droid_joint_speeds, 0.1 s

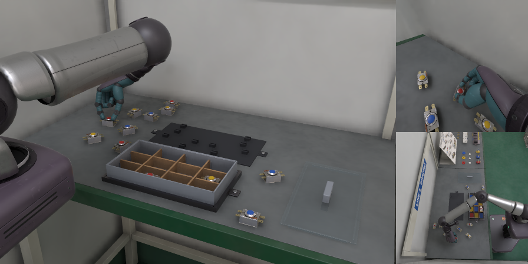R joints 19 85 65 51 -28 81 -72, 593 143 30, -34 -4 -94, -12 99 0, 9, tips 16 30 124, 16 65 125, 7 43 69, -10 40 61, -21 40 56. Torso joints 690. Camera -325 -510 501, 84 33 -43, 37 -93 0

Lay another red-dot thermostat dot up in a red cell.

[0.00, 0.00, 0.00, -0.01, 0.00, 0.00, 0.00, 1.00, 0.000, 0.010, -0.005, 0.000, -0.011, -0.004, 0.000, 0.000, -0.010, 0.000, 0.000, 0.000, -0.003, -0.001, -0.014, -0.001]
